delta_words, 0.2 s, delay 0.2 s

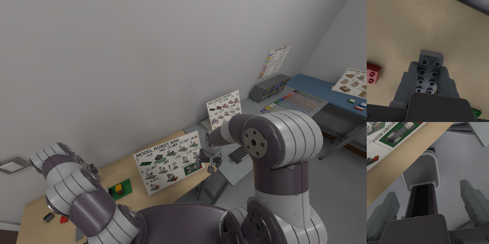R 125 605 303, 0 100 0, 100 0 1, 94. L -568 813 312, -1 100 1, 71 0 70, 31. Base. Camera 873, 0 69 72, 100 0 0

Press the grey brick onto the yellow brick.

R right 0 tipaway 0 L right 96 up 34 near 4 cw 7 tipright 1 close 8 B500500500
